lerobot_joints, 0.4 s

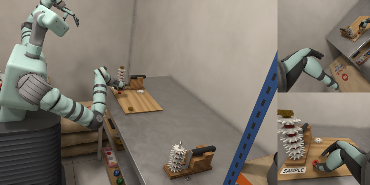R joints 67 13 -38 105 43 -114 138, 587 67 52, 29 56 -77, 89 -45 0, 17, tips 13 19 105, 13 59 105, 6 37 62. L joints -61 95 134 100 158 -134 67, 330 454 374, 0 0 -100, -100 0 0, 81, tips 13 10 103, 18 -89 104, 3 -89 105. Torso joints 117. Base. Camera 175 -1086 619, 39 82 -43, 92 -38 11
{"right_j1.pos": 66.7, "right_j2.pos": 13.3, "right_j3.pos": -38.1, "right_j4.pos": 105.3, "right_j5.pos": 43.4, "right_j6.pos": -114.2, "right_j7.pos": 137.8, "right_grip.pos": 21, "right_thumb_x.pos": 12.9, "right_thumb_y.pos": 18.8, "right_thumb_z.pos": 104.5, "right_index_x.pos": 12.8, "right_index_y.pos": 59.3, "right_index_z.pos": 105.4, "right_middle_x.pos": 5.5, "right_middle_y.pos": 36.7, "right_middle_z.pos": 62.4, "left_j1.pos": -60.9, "left_j2.pos": 95.0, "left_j3.pos": 133.6, "left_j4.pos": 100.0, "left_j5.pos": 158.2, "left_j6.pos": -133.5, "left_j7.pos": 67.4, "left_grip.pos": 100, "left_thumb_x.pos": 12.7, "left_thumb_y.pos": 10.3, "left_thumb_z.pos": 103.3, "left_index_x.pos": 17.8, "left_index_y.pos": -89.0, "left_index_z.pos": 104.3, "left_middle_x.pos": 3.4, "left_middle_y.pos": -89.5, "left_middle_z.pos": 105.3, "t1.pos": 117.1, "forward.pos": 0.0, "left.pos": 0.0, "turn_left.pos": 0.0}

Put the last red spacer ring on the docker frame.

{"right_j1.pos": 67.1, "right_j2.pos": 12.4, "right_j3.pos": -40.9, "right_j4.pos": 100.4, "right_j5.pos": 39.2, "right_j6.pos": -108.0, "right_j7.pos": 137.0, "right_grip.pos": 21, "right_thumb_x.pos": 13.1, "right_thumb_y.pos": 19.0, "right_thumb_z.pos": 104.5, "right_index_x.pos": 12.6, "right_index_y.pos": 59.4, "right_index_z.pos": 105.4, "right_middle_x.pos": 4.7, "right_middle_y.pos": 36.8, "right_middle_z.pos": 62.0, "left_j1.pos": -61.0, "left_j2.pos": 95.0, "left_j3.pos": 133.7, "left_j4.pos": 100.1, "left_j5.pos": 158.3, "left_j6.pos": -133.6, "left_j7.pos": 67.5, "left_grip.pos": 100, "left_thumb_x.pos": 12.7, "left_thumb_y.pos": 10.3, "left_thumb_z.pos": 103.3, "left_index_x.pos": 17.8, "left_index_y.pos": -89.0, "left_index_z.pos": 104.3, "left_middle_x.pos": 3.4, "left_middle_y.pos": -89.5, "left_middle_z.pos": 105.3, "t1.pos": 117.1, "forward.pos": 0.0, "left.pos": 0.1, "turn_left.pos": 0.0}
